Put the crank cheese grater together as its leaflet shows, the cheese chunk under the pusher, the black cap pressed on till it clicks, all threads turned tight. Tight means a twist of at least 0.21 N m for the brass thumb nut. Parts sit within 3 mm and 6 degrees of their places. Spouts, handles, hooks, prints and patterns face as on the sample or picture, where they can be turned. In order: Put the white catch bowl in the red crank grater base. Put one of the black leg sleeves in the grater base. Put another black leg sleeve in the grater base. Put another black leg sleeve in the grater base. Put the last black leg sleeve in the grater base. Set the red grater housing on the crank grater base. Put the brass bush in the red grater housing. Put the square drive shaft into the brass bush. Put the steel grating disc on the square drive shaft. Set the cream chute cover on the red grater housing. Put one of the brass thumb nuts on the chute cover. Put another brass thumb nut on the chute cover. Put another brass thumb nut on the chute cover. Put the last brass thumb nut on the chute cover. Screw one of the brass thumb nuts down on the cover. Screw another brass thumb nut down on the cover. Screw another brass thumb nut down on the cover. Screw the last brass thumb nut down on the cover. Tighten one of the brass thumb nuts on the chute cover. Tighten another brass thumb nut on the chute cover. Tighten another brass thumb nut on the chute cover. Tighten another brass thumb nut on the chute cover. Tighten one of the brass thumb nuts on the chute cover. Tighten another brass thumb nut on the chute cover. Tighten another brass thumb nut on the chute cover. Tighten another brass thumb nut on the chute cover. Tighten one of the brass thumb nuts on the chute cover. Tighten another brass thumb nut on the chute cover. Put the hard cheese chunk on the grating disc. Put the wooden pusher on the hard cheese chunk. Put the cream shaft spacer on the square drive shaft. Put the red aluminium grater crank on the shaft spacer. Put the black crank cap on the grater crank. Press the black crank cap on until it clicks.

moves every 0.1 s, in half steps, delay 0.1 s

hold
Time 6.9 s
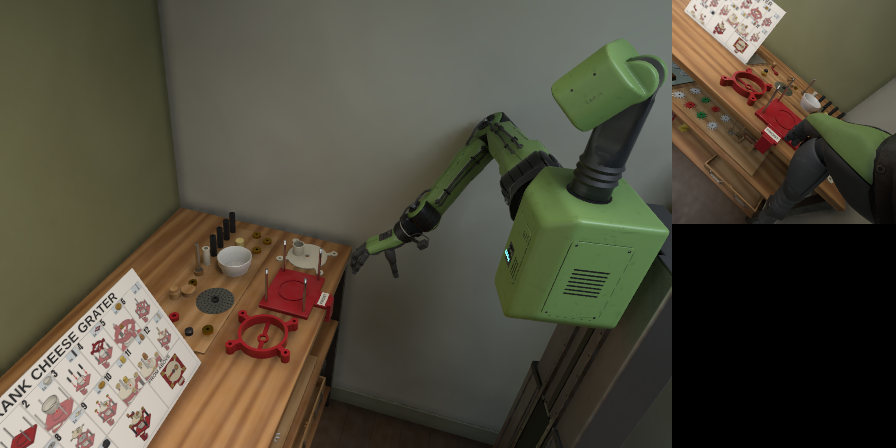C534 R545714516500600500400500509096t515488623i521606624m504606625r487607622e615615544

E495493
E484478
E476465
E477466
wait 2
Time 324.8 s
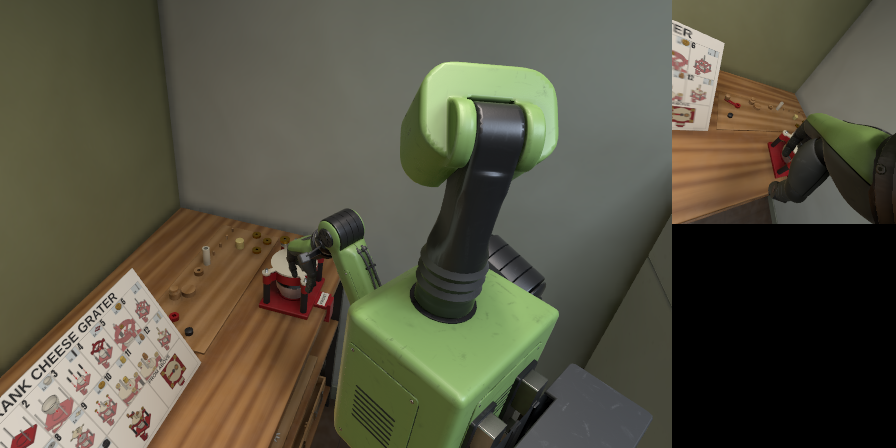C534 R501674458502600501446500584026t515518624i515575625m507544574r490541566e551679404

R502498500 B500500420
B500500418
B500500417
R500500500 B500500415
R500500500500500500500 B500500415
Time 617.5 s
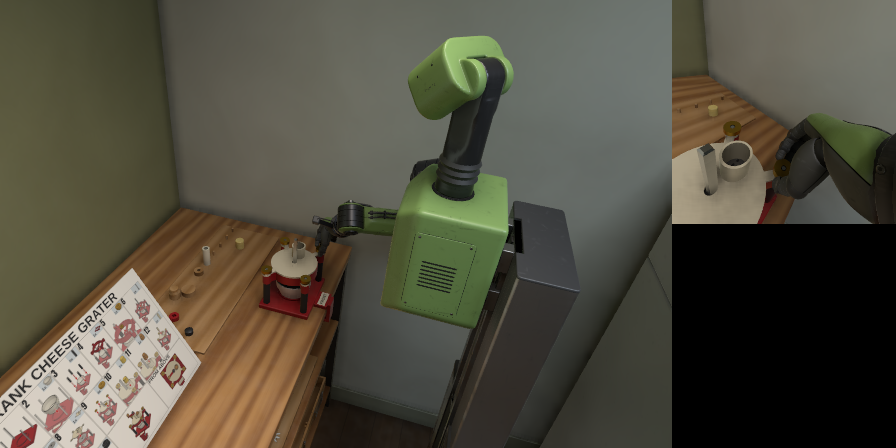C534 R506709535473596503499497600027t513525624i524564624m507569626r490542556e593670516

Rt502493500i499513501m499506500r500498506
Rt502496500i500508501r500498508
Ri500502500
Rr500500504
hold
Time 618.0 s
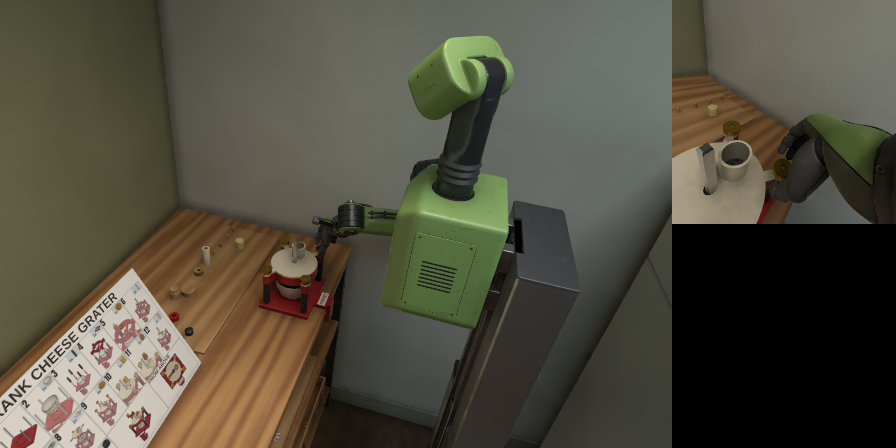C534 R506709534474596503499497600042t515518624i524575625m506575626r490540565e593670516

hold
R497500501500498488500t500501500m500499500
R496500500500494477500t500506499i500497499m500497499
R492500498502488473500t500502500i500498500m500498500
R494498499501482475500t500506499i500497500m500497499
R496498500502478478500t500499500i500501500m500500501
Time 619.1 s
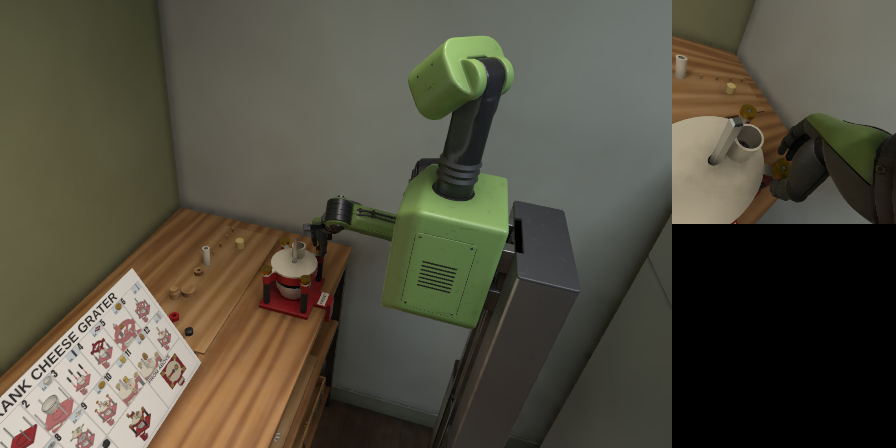C534 R505710534505600505469496595037t515521624i524573625m506573625r490540566e584677512

R497500498506472487500
R499500497506472487500
R499500497506472490500
R498500496506474490500
R498502496506472490500
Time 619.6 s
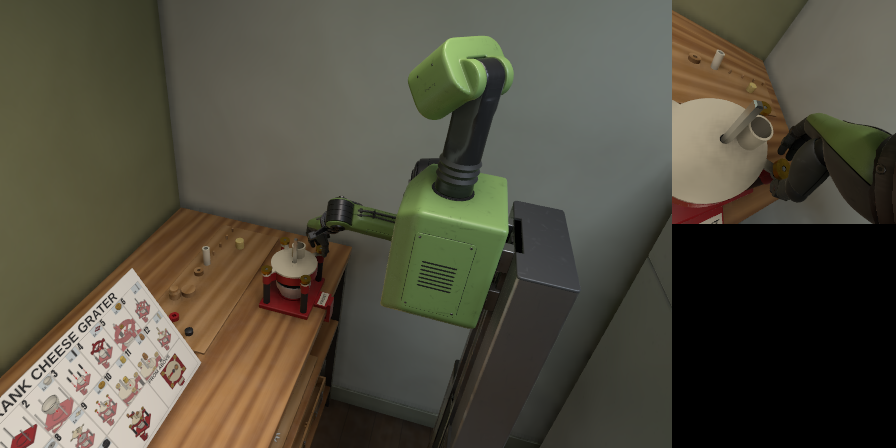C534 R505710534514598514446496584037t515521624i524573625m506573625r490540566e585676512

R500502496506474490500
R501500498504484493500
hold
R498500499
hold
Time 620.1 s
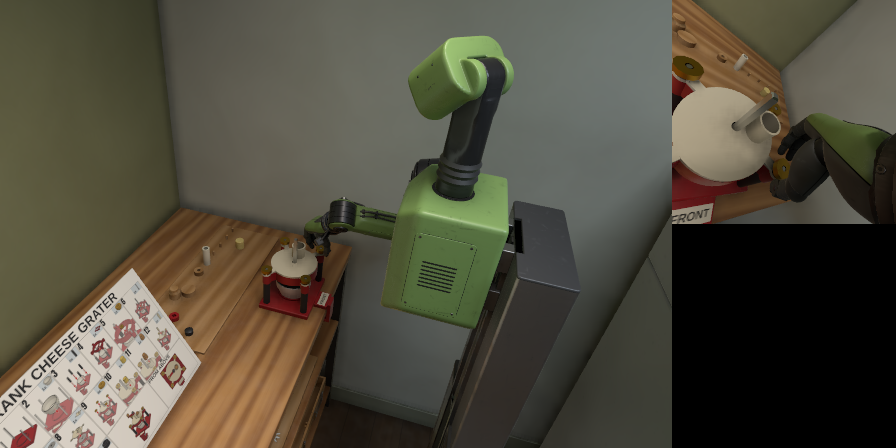C534 R505710534517597519434497575037t515521624i524573625m506573625r490540566e586675512

Rt500503500i500497500m500496500
Rt500504500i500496500m500495500
Ri500496500
Rt500503500i500496500m500495500
Rt500503500i500496500m500495500
Ri500496500m500495500
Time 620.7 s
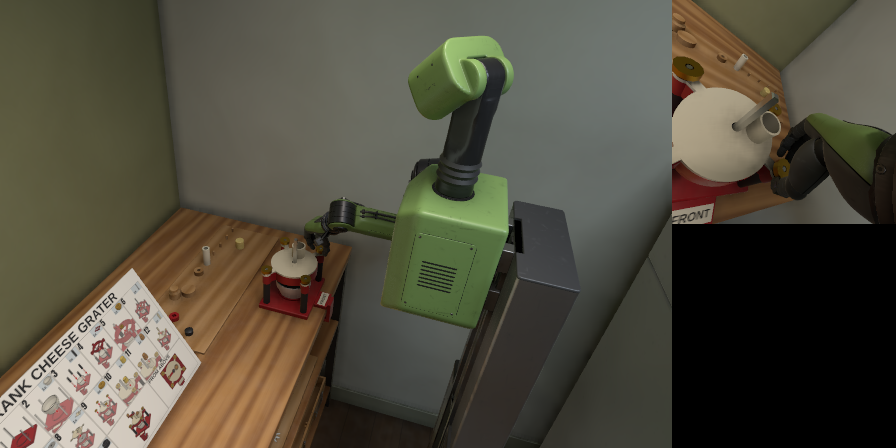C534 R505710534517597519434497575027t515525624i524568625m506567625r490540566e586675512

R500500500499502502500t500498500i500496500m500500499
R500500500497512505500i500496500m500501499
R502500501495522509500i500496500
R501500503494526510500t500501500i499500500m500499500
R502500501494528510500t501513497i499496498m500494498r500500499
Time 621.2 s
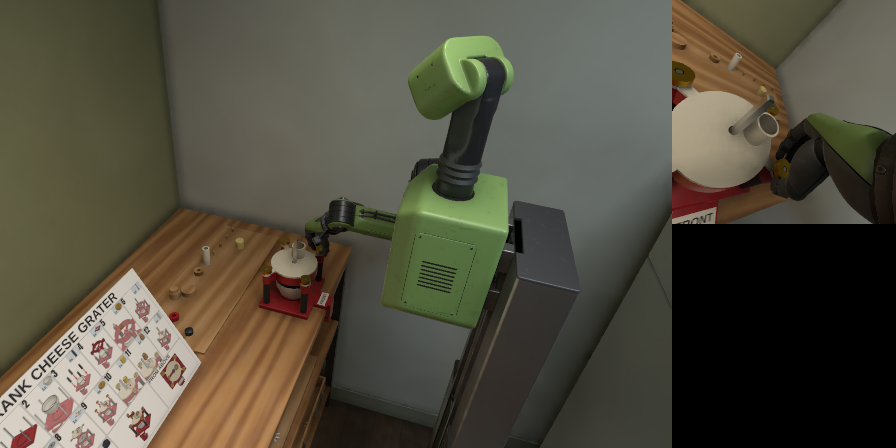C534 R505710534515598515442496582027t515523624i524563625m507567625r490540566e585676512

R502498501494528510500t502524493i498490496m499489496r500500497
R503498502494528510500t502522494m499489496
R503498502494528513500t501518495r500500497
R503498502496526514500t502521494i499489497m500488496r500500497
R505498503496526514500t503523492i498488496m500487495
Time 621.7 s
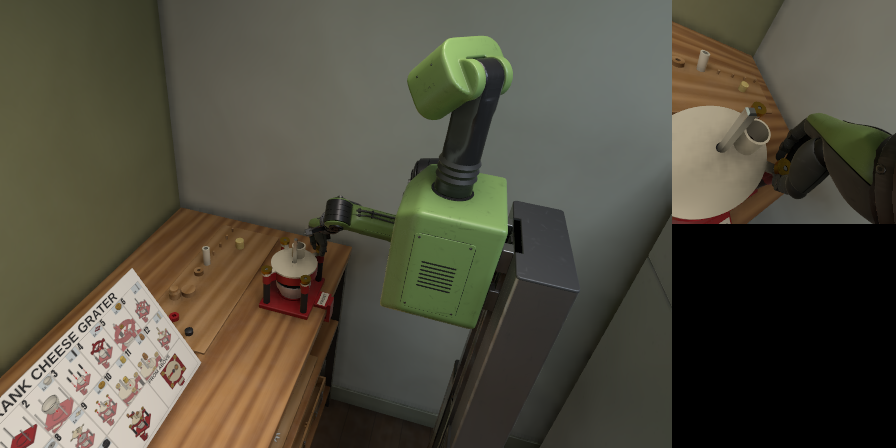C534 R505710534508599507463497593020t514528623i523562624m506565625r490540563e584677512

R505498503496526514500t504527490i498488495m499485494r500500497
R505498503497526517500
R506498501497524520500t505527490i498489496r500501497
R509498501496522521500t506527490
R509498501498520522500
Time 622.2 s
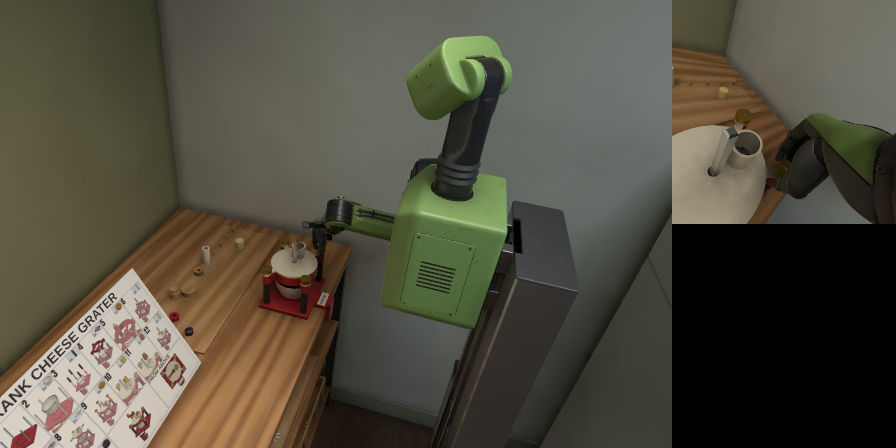C534 R504710534492600503488496599018t512529623i523559624m506565625r490541558e586675513

R509498501499516525500t508527490r500501499
R511500502499512525500
R509500501498506518500
Rr500501499
hold
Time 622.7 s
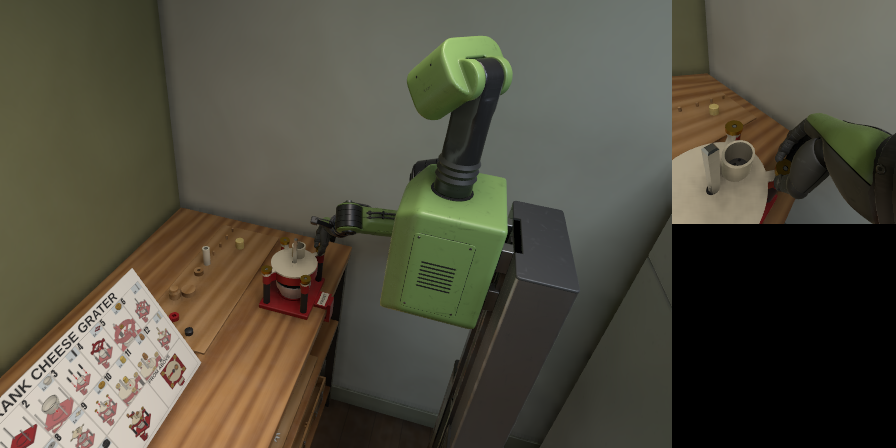C534 R505710534474596503498497600019t512528624i523559624m506565625r490542557e592670515

hold
Rt504514496i499495498m500492497
Rt500499500i500499500m500499500r500499501
Rt500498500i500502500m500501500
Rt500498500i500503500m500503500
Rt500497500i500504500m500504500
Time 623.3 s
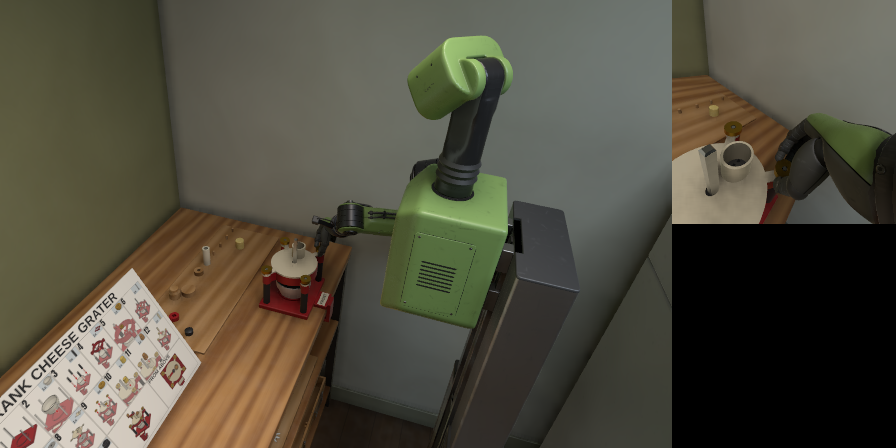C534 R505710535473596503499497600024t512525624i524562625m506567625r490542557e593670516

Rt501493500i500510500m500508500r500500502
Rt502493500i500513500m500506500r500499505
Rt502496500i500510500r500498506
Rr500499506
Ri500500501r500500504
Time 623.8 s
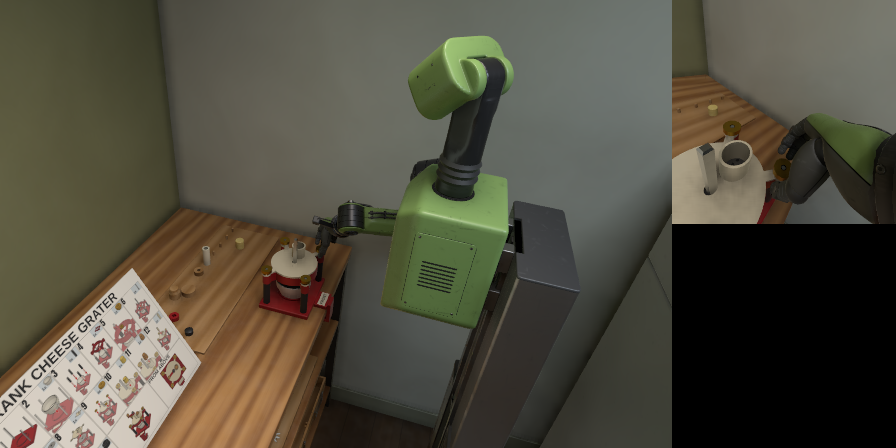C534 R506710534473596503499497600041t514519624i524575625m506574625r490540562e593670516

Rt501500501r500500503
hold
hold
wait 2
R498500499500498488500t500504499i500498499m500499500
R496498500501494475500t501508498i499495499m500497499r500500498
